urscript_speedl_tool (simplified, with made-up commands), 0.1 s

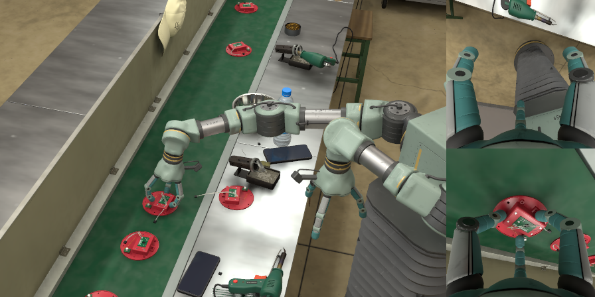R -155 1374 1459, -19 98 -8, -17 -11 -98, 56, tips 0 -36 146, 30 19 146, -32 17 146. L 281 1093 1114, 0 100 0, -50 0 86, 142, tips 0 82 147, 71 -41 147, -71 -41 147. Camera 1402, 1 63 78, 100 -2 0

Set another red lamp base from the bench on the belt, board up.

right: speedl(in_tool([0.001, -0.002, -0.006, 0.00, 0.00, 0.00]), a=5)
right: rq_move(139)
right: set_thumb([0.000, -0.076, 0.000])
right: set_index([0.092, 0.037, 0.000])
right: set_middle([-0.066, 0.036, 0.000])
left: speedl(in_tool([0.000, 0.000, 0.000, 0.00, 0.00, 0.00]), a=5)
left: rq_move(0)
left: set_thumb([0.000, 0.000, 0.000])
left: set_index([0.000, 0.000, 0.000])
left: set_middle([0.000, 0.000, 0.000])
